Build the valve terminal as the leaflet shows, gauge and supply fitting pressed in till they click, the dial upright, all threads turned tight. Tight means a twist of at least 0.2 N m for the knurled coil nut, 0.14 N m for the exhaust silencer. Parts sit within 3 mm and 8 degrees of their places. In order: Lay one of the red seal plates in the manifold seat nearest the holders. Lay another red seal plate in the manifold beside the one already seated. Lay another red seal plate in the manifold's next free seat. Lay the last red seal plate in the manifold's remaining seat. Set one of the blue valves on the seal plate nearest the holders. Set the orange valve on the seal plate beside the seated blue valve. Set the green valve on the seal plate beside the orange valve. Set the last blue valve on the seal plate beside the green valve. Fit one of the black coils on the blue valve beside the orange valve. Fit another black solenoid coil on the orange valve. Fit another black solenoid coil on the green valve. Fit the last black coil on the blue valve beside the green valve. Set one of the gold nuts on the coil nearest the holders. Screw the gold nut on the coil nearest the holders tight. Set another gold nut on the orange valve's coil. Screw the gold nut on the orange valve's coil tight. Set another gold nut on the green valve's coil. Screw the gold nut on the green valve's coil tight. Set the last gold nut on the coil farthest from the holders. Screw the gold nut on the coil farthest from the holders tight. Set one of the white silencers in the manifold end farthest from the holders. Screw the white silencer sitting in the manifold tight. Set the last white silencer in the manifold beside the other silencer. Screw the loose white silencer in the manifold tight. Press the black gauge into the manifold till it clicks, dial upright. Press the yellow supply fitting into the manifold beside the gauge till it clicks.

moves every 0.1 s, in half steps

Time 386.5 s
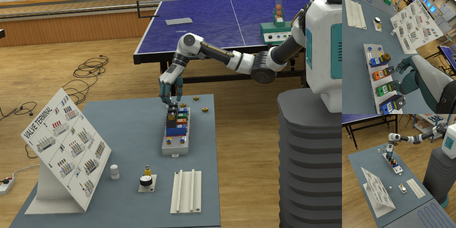C522 R490670707500600501424501435034t515522624i524571625m506571625r490540566l478539560e577642698

B502470456
B502461445
B503458441
B503461444
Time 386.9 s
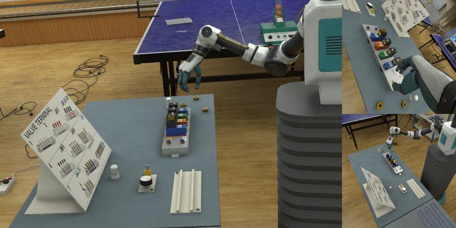C522 R511671745500600500414500449034t515522624i524571625m506571625r490540566l478539560e594642718

B502469455
B501481472
hold
hold
